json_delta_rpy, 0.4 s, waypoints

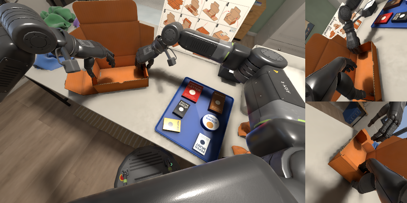R 570 -86 815, 24 0 -97, 3 100 1, 8, tips 15 35 124, 21 58 125, 4 58 125, -12 58 121, -28 57 109. L 505 97 907, 15 10 -98, -51 86 1, 74, tips 15 -2 125, 21 -92 126, 4 -90 126, -12 -91 122, -27 -94 107. Base. Camera 144 -17 1245, 45 -14 -88, -22 -97 4

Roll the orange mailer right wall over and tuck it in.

{"right": {"position": {"x": -0.3, "y": -1.1, "z": -2.6}, "rotation": {"roll": -0.1, "pitch": 0.2, "yaw": -0.1}, "grip": 0.00, "thumb": {"thumb_x": 1.0, "thumb_y": 5.8, "thumb_z": -1.9}, "index": {"index_x": -0.1, "index_y": -1.9, "index_z": -0.5}, "middle": {"middle_x": 0.1, "middle_y": -1.4, "middle_z": -0.4}, "ring": {"ring_x": 0.2, "ring_y": -1.6, "ring_z": -0.4}, "little": {"little_x": 1.1, "little_y": -1.7, "little_z": 0.1}}, "left": {"position": {"x": -55.1, "y": -54.2, "z": 10.5}, "rotation": {"roll": 0.4, "pitch": 9.9, "yaw": 14.8}, "grip": 1.00, "thumb": {"thumb_x": 0.0, "thumb_y": 14.0, "thumb_z": -2.0}, "index": {"index_x": 0.1, "index_y": -13.5, "index_z": -1.3}, "middle": {"middle_x": 0.0, "middle_y": -16.0, "middle_z": -1.0}, "ring": {"ring_x": -0.2, "ring_y": -14.4, "ring_z": -1.0}, "little": {"little_x": -1.0, "little_y": -10.0, "little_z": -5.0}}, "base": {"forward": 0.0, "left": 0.1, "turn_left": 0.0}}
